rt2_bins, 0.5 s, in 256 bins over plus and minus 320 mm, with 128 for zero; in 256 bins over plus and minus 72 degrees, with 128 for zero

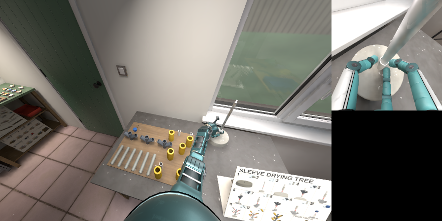R 670 -326 83, 24 -75 -61, -97 -20 -13, 24, tips 0 -33 156, 12 7 152, -12 7 153. Base. Head 8 43. Camera 112 11 791, 72 10 -68, 14 -99 0

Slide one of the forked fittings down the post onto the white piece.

0 128 128 128 128 128 128 197 128 122 127 128 128 128 129 128 128 128 128 128 128 128
